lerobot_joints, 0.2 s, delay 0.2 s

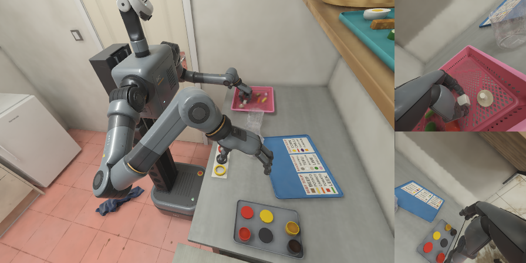R joints 11 66 17 129 67 -93 27, 500 -362 364, 1 0 -100, 100 8 1, 96, tips 17 -13 122, 29 106 123, 6 107 125, -18 107 121. L joints -16 39 0 112 31 -55 12, 472 412 21, 0 0 -100, -100 0 0, 8, tips 16 -28 124, 25 -62 125, 6 -44 71, -13 -40 63. Torso joints 699. Base. Camera 503 -676 780, -27 67 -69, 96 25 -13
{"right_j1.pos": 10.7, "right_j2.pos": 65.8, "right_j3.pos": 17.2, "right_j4.pos": 128.6, "right_j5.pos": 67.0, "right_j6.pos": -93.4, "right_j7.pos": 27.4, "right_grip.pos": 100, "right_thumb_x.pos": 16.9, "right_thumb_y.pos": -12.8, "right_thumb_z.pos": 121.9, "right_index_x.pos": 29.1, "right_index_y.pos": 106.0, "right_index_z.pos": 123.5, "right_middle_x.pos": 5.6, "right_middle_y.pos": 107.0, "right_middle_z.pos": 124.6, "right_ring_x.pos": -18.0, "right_ring_y.pos": 106.8, "right_ring_z.pos": 121.1, "left_j1.pos": -16.4, "left_j2.pos": 39.5, "left_j3.pos": -0.5, "left_j4.pos": 112.1, "left_j5.pos": 31.2, "left_j6.pos": -54.8, "left_j7.pos": 11.8, "left_grip.pos": 9, "left_thumb_x.pos": 16.4, "left_thumb_y.pos": -28.0, "left_thumb_z.pos": 123.8, "left_index_x.pos": 24.8, "left_index_y.pos": -61.9, "left_index_z.pos": 125.0, "left_middle_x.pos": 5.6, "left_middle_y.pos": -44.0, "left_middle_z.pos": 71.1, "left_ring_x.pos": -13.2, "left_ring_y.pos": -40.3, "left_ring_z.pos": 63.4, "t1.pos": 699.4, "forward.pos": 0.0, "left.pos": 0.0, "turn_left.pos": 0.0}

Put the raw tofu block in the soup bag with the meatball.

{"right_j1.pos": 10.6, "right_j2.pos": 65.7, "right_j3.pos": 17.4, "right_j4.pos": 128.6, "right_j5.pos": 67.1, "right_j6.pos": -93.5, "right_j7.pos": 27.3, "right_grip.pos": 100, "right_thumb_x.pos": 16.8, "right_thumb_y.pos": -12.7, "right_thumb_z.pos": 121.9, "right_index_x.pos": 29.1, "right_index_y.pos": 105.9, "right_index_z.pos": 123.5, "right_middle_x.pos": 5.6, "right_middle_y.pos": 107.0, "right_middle_z.pos": 124.6, "right_ring_x.pos": -18.0, "right_ring_y.pos": 106.8, "right_ring_z.pos": 121.1, "left_j1.pos": -16.7, "left_j2.pos": 40.9, "left_j3.pos": 1.3, "left_j4.pos": 116.0, "left_j5.pos": 32.4, "left_j6.pos": -58.2, "left_j7.pos": 13.1, "left_grip.pos": 0, "left_thumb_x.pos": 17.3, "left_thumb_y.pos": -32.4, "left_thumb_z.pos": 123.1, "left_index_x.pos": 24.6, "left_index_y.pos": -58.7, "left_index_z.pos": 124.2, "left_middle_x.pos": 5.6, "left_middle_y.pos": -43.9, "left_middle_z.pos": 69.8, "left_ring_x.pos": -13.2, "left_ring_y.pos": -40.4, "left_ring_z.pos": 61.9, "t1.pos": 699.5, "forward.pos": 0.0, "left.pos": 0.0, "turn_left.pos": 0.0}
